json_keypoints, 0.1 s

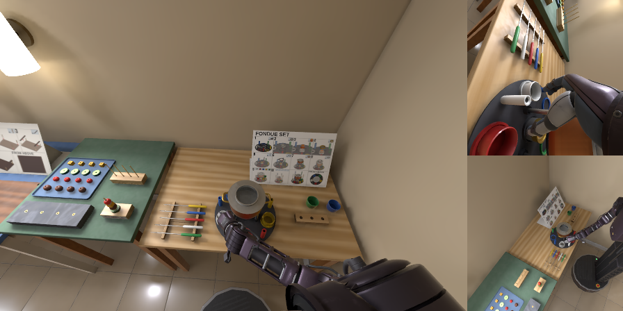R 399 -93 102, 25 -39 -89, 84 55 -1, 72, tips 13 -3 105, 20 81 106, 6 82 105, -8 34 55, -18 33 50. Base. Head -17 47. Camera 126 -25 821, 65 -20 -73, -29 -96 0
{"arm": {"points": [369.3, -46.4, 208.5, 360.6, -118.5, 102.4, 437.5, -68.0, 101.8], "thumb": [12.6, -3.0, 104.7], "index": [20.0, 81.5, 105.6], "middle": [5.6, 81.7, 105.2], "ring": [-8.1, 33.8, 55.2], "little": [-18.1, 33.1, 49.8]}, "base": [0.0, 0.0, 0.000], "head": [-0.299, 0.821]}

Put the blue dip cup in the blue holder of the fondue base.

{"arm": {"points": [329.2, -80.5, 221.3, 307.4, -146.6, 113.1, 390.8, -106.4, 111.5], "thumb": [12.7, -4.0, 104.6], "index": [20.0, 81.6, 105.6], "middle": [5.5, 82.1, 105.2], "ring": [-8.1, 33.8, 55.6], "little": [-17.7, 33.0, 49.7]}, "base": [0.0, 0.1, 0.000]}
